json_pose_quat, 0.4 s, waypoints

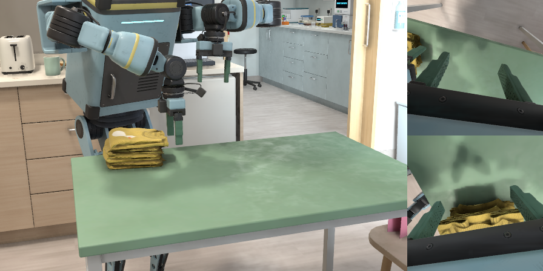R 471 -109 69, 1 -1 -100, 92 -39 1, 107. L 403 101 212, 5 -11 -99, 38 92 -8, 80. Base. Camera 1691 -952 469, -76 59 -26, 62 78 -2
{"right": {"position": [0.471, -0.109, 0.069], "rotation": [0.008, 0.833, 0.554, 0.001], "gripper": 0.107}, "left": {"position": [0.403, 0.101, 0.212], "rotation": [0.035, 0.192, 0.980, -0.048], "gripper": 0.080}, "base": [0.000, 0.000, 0.000]}

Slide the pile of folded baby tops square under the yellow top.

{"right": {"position": [0.468, -0.116, 0.069]}}
